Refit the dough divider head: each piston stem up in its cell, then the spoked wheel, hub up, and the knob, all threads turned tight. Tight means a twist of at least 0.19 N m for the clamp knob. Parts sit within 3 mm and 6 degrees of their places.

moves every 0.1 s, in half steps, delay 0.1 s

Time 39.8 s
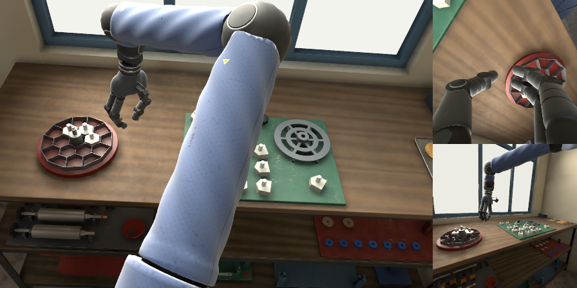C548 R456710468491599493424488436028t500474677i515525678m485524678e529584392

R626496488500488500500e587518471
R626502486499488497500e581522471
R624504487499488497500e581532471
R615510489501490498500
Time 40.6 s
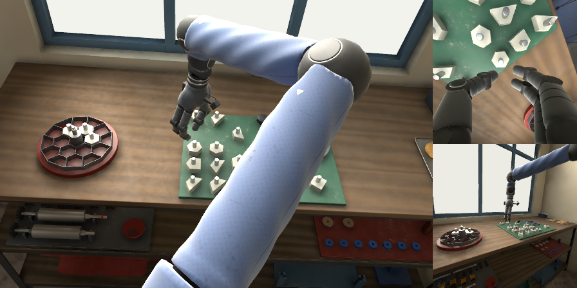C548 R500717464492599492434488426028t500474677i515525678m485524678e558592380

R503516499501498498500
R501502498
hold
hold
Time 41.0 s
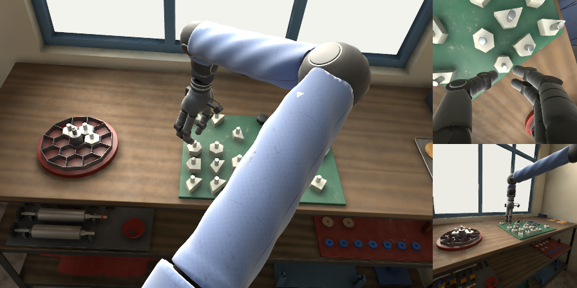C548 R501719464492599492434489426028t500474677i515525678m485524678e558593380

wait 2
R496496499
hold
R496496499
hold
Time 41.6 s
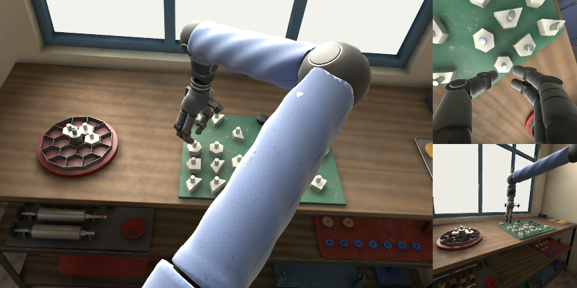C548 R501719464492599492434489426028t500474677i515525678m485524678e558593380

hold
R499510496t500503500i500496500m500497500e504524506
R500522494t500505500i500495500m500496500e514546509
R500528494i500495500
R499524496t500505500i500495500m500496500
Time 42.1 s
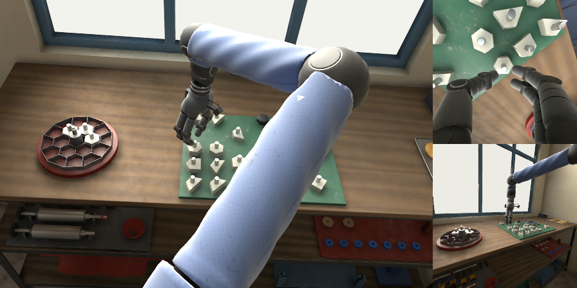C548 R501722463492599492434489425021t500478677i515521678m485522678e560599381

R499518497t500505500i500495500m500496500
R497510497t500505500i500495500m500496500
Rt500505500i500495500m500496500
Rt500505500i500495500m500496500
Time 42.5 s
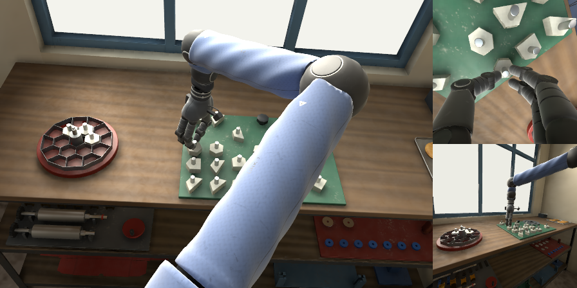C548 R501726463493599492434489426011t500483677i515516678m485517678e561601381

Rt500499500i500495500m500496500
Rt500499500i500499500m500496501
Ri500500499m500496500
Rm500495500
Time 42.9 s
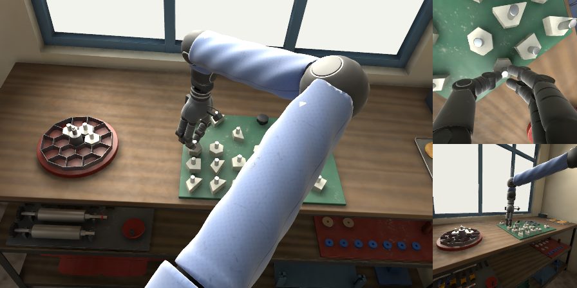C548 R501726463492599492434489426008t500483677i515514679m485513678e561601381

Rm500494500
Rt500503499i500496499m500498499
Rt500506497i500493498m500498498
R498492499t500504499i500495499m500501499
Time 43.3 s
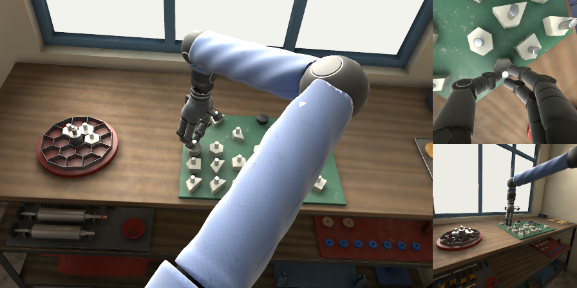C548 R501726463492599492434489426004t500484677i515514678m485508677e561601381

R498476499t500504499
R496452499m500501500
R490420497500496500500
R478396497498490499500i500495498m500499500e475444494
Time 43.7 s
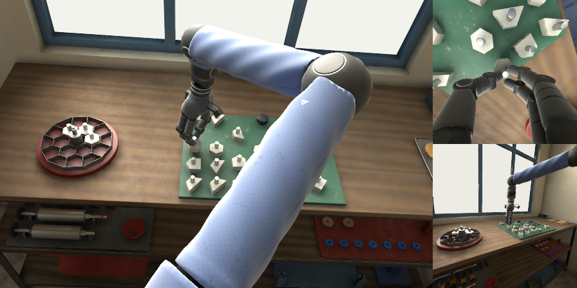C548 R501718463492599492435489425004t500485677i515514679m485509677e561596380

R448392498498486499500t500504498i500494498e449428503
R417406497499482497500t500505498i500493498m500498500e433434512
R392434497501480498500m500498499e424456526
R379460497500480500500t500506497i500492497m500498499e421476536
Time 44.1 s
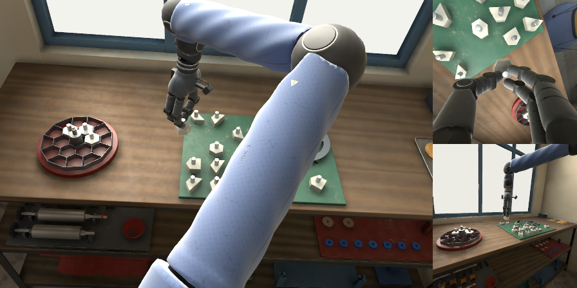C548 R485699463494599491444489418003t500485676i515514679m485507677e549582381

R373482497497480501500t500507497m500498499e418490541
R369492496500480500500e413496543
R367498495500480500500i500491497e411500541
R368496493500478500500e407502540
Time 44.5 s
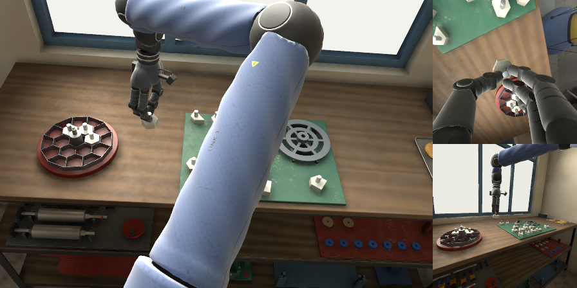C548 R459697463496599490457489410001t500486676i515514679m485506676e531580389

R370496494499478502500e404504537
R370498494499478502500e401504533
R369498496502478501500e396504530
R369496496502480501500e393506527
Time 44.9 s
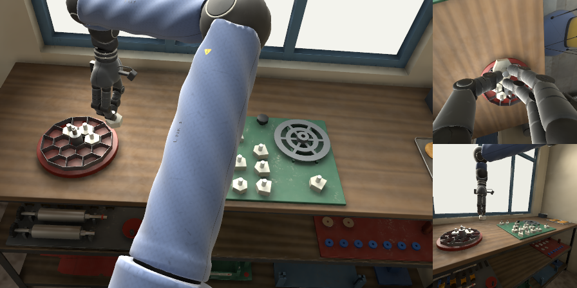C548 R432697462497599489472488405001t500486676i515514679m485506676e510579396

R369500496502480501500e390510523
R372508495500480500500e388516521
R375526496499480502500e390528522
R386546495501482503500
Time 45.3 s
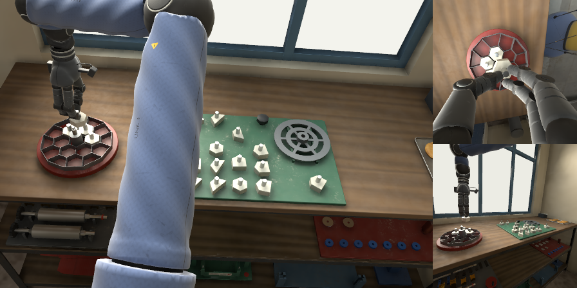C548 R405699461499599488486488402001t500486676i515514679m485506676e486582400

R417566497502486501500
R448576498502488501500e454566525
R477568499
R494550498502496501500
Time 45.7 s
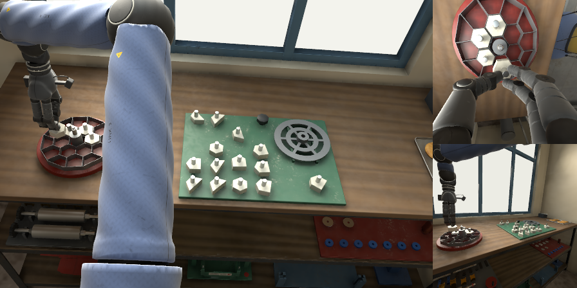C548 R392714461500599488495488401001t500486676i515514679m485506676e475593404

R501524496
hold
hold
hold
